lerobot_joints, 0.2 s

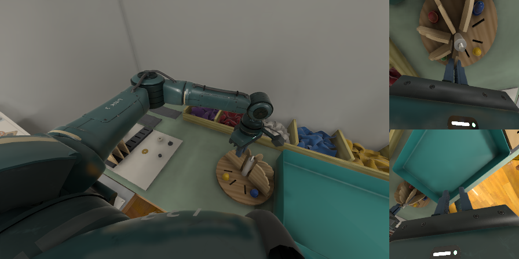R joints 145 74 -125 114 -69 101 -112, 360 -357 1101, -1 1 -100, -51 -86 0, 24. L joints 89 16 -95 91 89 -85 -46, 451 12 923, 0 0 -100, -86 51 0, 4. Torso joints 392. Base. Head 26 43. Camera 104 36 1325, 66 32 -68, 44 -90 0
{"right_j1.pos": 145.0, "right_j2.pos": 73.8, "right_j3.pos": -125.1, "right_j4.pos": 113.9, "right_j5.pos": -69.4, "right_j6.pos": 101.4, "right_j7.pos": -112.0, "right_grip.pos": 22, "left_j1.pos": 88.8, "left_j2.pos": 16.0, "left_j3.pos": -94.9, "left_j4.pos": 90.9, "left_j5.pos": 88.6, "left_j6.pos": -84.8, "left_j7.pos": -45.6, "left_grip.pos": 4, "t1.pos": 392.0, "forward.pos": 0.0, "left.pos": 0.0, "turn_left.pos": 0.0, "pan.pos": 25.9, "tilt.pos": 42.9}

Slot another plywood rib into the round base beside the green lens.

{"right_j1.pos": 145.0, "right_j2.pos": 73.7, "right_j3.pos": -125.1, "right_j4.pos": 113.8, "right_j5.pos": -69.4, "right_j6.pos": 101.4, "right_j7.pos": -112.0, "right_grip.pos": 22, "left_j1.pos": 88.7, "left_j2.pos": 16.0, "left_j3.pos": -95.0, "left_j4.pos": 90.9, "left_j5.pos": 88.5, "left_j6.pos": -84.7, "left_j7.pos": -46.1, "left_grip.pos": 14, "t1.pos": 391.9, "forward.pos": 0.0, "left.pos": 0.0, "turn_left.pos": 0.0, "pan.pos": 25.8, "tilt.pos": 42.8}
